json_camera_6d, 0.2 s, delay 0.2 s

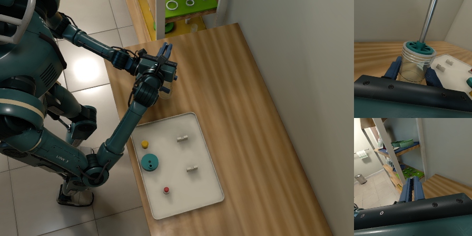R -32 -229 1321, 29 -77 57, 95 29 -9, 7. L -25 -127 1518, 89 44 -7, -43 80 -41, 53. Base. Camera 1404, 4 -43 -90
{"right": {"position": [-0.032, -0.229, 1.321], "rotation": [0.100, -0.570, -0.816, 0.953, 0.291, -0.087], "gripper": 0.007}, "left": {"position": [-0.025, -0.127, 1.518], "rotation": [0.125, -0.396, -0.910, -0.430, 0.805, -0.410], "gripper": 0.053}, "base": [0.000, 0.000, 0.000]}

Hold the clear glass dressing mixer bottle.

{"right": {"position": [-0.034, -0.216, 1.349], "rotation": [0.100, -0.570, -0.816, 0.953, 0.292, -0.086], "gripper": 0.000}, "left": {"position": [-0.025, -0.127, 1.519], "rotation": [0.124, -0.397, -0.910, -0.430, 0.805, -0.410], "gripper": 0.043}, "base": [0.000, 0.000, 0.000]}
